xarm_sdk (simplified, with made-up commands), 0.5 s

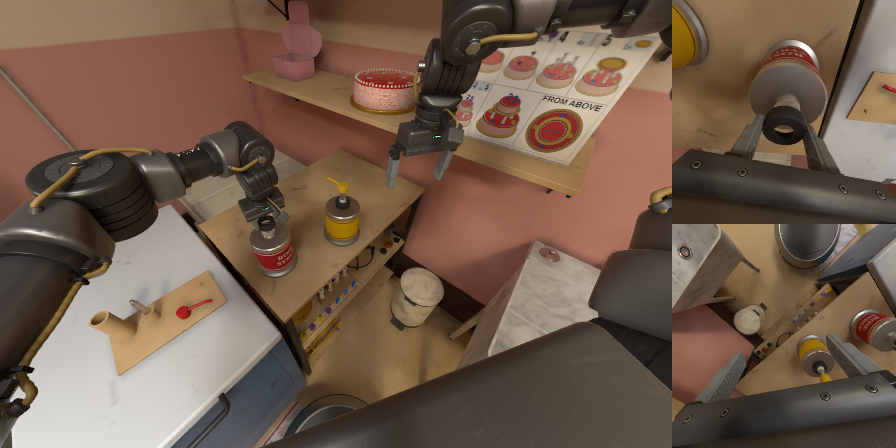R 481 -315 414, 0 0 -100, 0 100 0, 110. L 650 46 212, 28 10 -96, -32 95 0, 53. Camera 127 -24 708, 66 -20 -73, -29 -96 0
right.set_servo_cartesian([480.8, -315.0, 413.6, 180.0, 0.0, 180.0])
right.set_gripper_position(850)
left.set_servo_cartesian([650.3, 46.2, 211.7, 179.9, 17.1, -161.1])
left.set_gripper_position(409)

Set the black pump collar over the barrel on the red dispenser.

right.set_servo_cartesian([481.0, -314.6, 413.6, 180.0, 0.0, 180.0])
left.set_servo_cartesian([650.3, 47.3, 191.7, 179.9, 17.1, -161.1])
left.set_gripper_position(348)
